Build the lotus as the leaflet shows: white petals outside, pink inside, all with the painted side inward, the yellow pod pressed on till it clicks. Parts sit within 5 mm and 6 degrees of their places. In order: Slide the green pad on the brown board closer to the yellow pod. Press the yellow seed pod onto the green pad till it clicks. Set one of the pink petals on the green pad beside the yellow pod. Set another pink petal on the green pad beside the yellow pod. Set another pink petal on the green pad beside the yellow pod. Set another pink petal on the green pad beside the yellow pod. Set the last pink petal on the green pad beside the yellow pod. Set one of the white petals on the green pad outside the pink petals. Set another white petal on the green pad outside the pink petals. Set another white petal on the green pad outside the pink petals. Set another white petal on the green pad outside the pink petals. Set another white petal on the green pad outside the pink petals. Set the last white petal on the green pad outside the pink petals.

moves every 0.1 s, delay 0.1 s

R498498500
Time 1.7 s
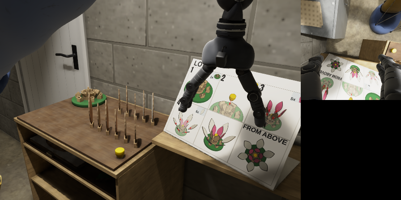C523 R545565388499600500413500549152t500408677i515590678m485590678e511471285

R499496500
R499489499e501494499
R498481499e501486499
R498474500e500480499
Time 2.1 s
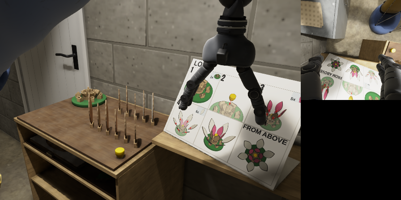C523 R545561387499600500413499549152t500408677i515590678m485590678e511468285

R498475500e500481500
R499477500e501482499
R499478500e502482499
R499477500e502481499
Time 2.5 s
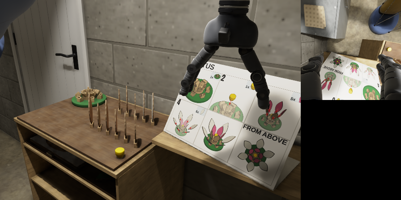C523 R545553388499600500413500549152t500408677i515590678m485590678e511461285

R498477500e502481499
R498482500e503485498
R498490499e503493498
hold
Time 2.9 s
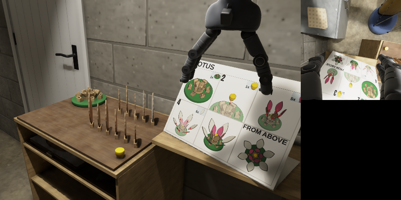C523 R545545388499600500413499549152t500408677i515590678m485590678e511452285

hold
hold
hold
R498498500
B500503502
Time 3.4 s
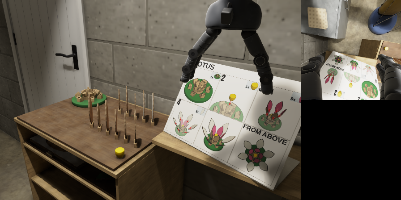C523 R545545387499600500413499549152t500408677i515590678m485590678e511451285

B500510507
B500518513
B500526519
B500533525
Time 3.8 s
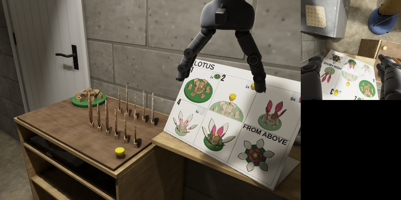C523 R542545393499600500412499548152t500408677i515590678m485590678e510451290

B500540530
B499546535
B499553540
B499558543
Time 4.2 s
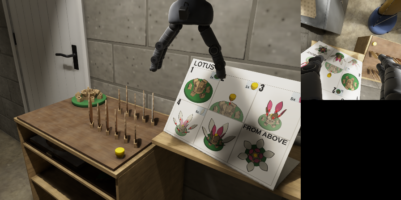C523 R524545417499600500408499540152t500408677i515590678m485590678e501451312

B498563546
B498568550
B498571553
B498572554
